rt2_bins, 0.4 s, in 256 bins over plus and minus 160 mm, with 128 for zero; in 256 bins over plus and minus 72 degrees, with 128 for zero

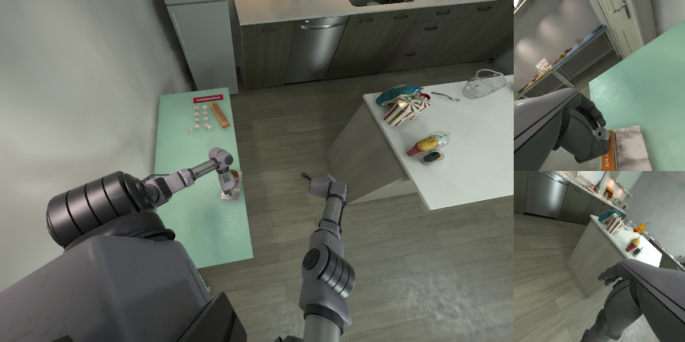R 617 89 208, 0 0 -100, 100 0 0, 96, tips 15 -12 123, 26 105 124, 5 106 125, -16 106 122, -40 102 103. L 234 384 112, 0 0 -100, 29 96 0, 22, tips 12 -28 124, 22 -64 125, 5 -67 125, -12 -43 56, -28 -40 51. Base. Camera 195 48 1030, 24 33 -92, 81 -59 0

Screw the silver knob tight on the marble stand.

0 128 128 128 128 128 128 0 128 128 128 128 128 128 128 128 128 128 128 128 128 128 128 128 128 176 128 128 128 115 129 140 127 129 116 128 128 117 128 128 130 135 128 130 134 128 128 128
